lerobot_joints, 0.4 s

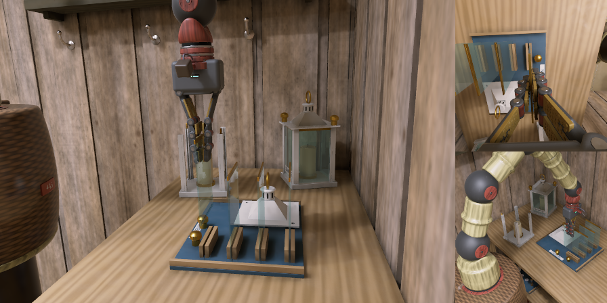R joints 10 22 30 94 0 34 -90, 579 -101 207, 0 0 -100, -98 18 0, 2. Torso joints 411. Base. Camera 635 -793 365, -1 97 -22, 100 0 -4
{"j1.pos": 10.4, "j2.pos": 21.8, "j3.pos": 29.9, "j4.pos": 94.0, "j5.pos": -0.2, "j6.pos": 33.8, "j7.pos": -90.2, "grip.pos": 2, "t1.pos": 411.3, "forward.pos": 0.0, "left.pos": 0.0, "turn_left.pos": 0.0}

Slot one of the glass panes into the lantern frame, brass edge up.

{"j1.pos": 1.6, "j2.pos": 14.4, "j3.pos": 28.7, "j4.pos": 98.9, "j5.pos": -0.3, "j6.pos": 38.2, "j7.pos": -82.9, "grip.pos": 0, "t1.pos": 411.3, "forward.pos": -0.1, "left.pos": -0.1, "turn_left.pos": 0.0}
